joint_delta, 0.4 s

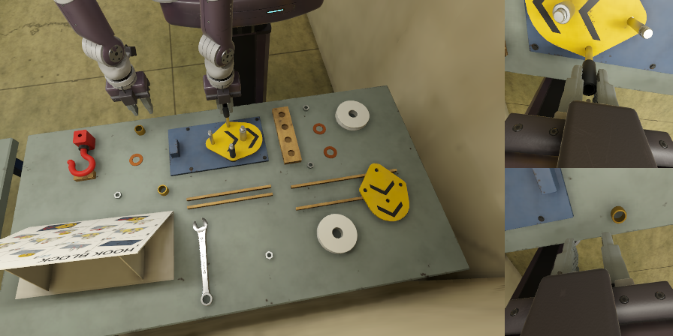R joints 35 18 52 109 4 2 -38, 266 -332 147, 0 1 -100, 0 -100 -1, 32. L joints -52 49 15 106 0 9 52, 283 -94 124, 0 0 -100, 0 -100 0, 18. Torso joints 894. Base. Camera 788 -87 816, -39 6 -92, 15 99 0

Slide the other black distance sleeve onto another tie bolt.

L499568515450499466502482
